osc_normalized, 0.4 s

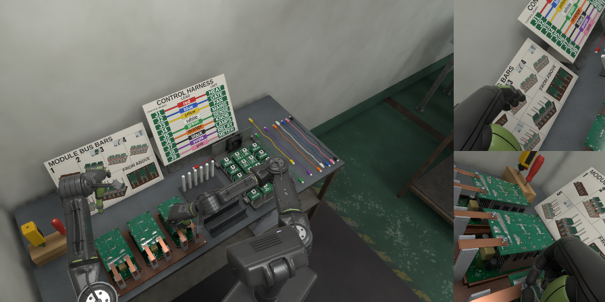R 465 -76 105, 9 15 -98, 86 48 15, 0, tips 18 35 107, 19 53 108, 7 44 68, -10 41 60, -21 40 55. L 618 75 381, -1 0 -100, -70 71 0, 96, tips 15 22 118, 21 -115 119, 4 -115 120, -13 -116 116, -28 -113 96. Base. Camera -29 294 1339, 37 -51 -78, -77 -64 5

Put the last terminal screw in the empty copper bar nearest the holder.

[0.000, 0.000, 0.000, 0.000, 0.000, 0.000, 0.78, 0.002, -0.021, -0.001, -0.006, 0.059, 0.000, 0.000, -0.006, 0.031, 0.001, -0.001, 0.016, -0.003, 0.000, 0.013, 0.002, 0.001, -0.001, 0.000, 0.000, 0.000, -1.00, 0.000, 0.000, 0.000, 0.000, 0.000, 0.000, 0.000, 0.000, 0.000, 0.000, 0.000, 0.000, 0.000, 0.000, 0.000, 0.000, 0.000, 0.000]
